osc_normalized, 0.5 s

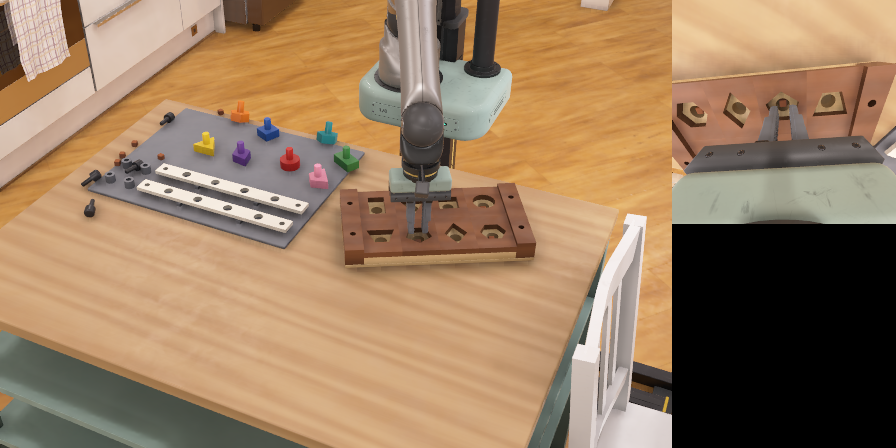R 571 232 58, 0 0 -100, 47 -88 0, 15. Camera 1871 694 1098, -72 -35 -60, -43 90 -1

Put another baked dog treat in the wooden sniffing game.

[-0.040, -0.455, 0.212, -0.009, -0.001, -0.127, 0.62]
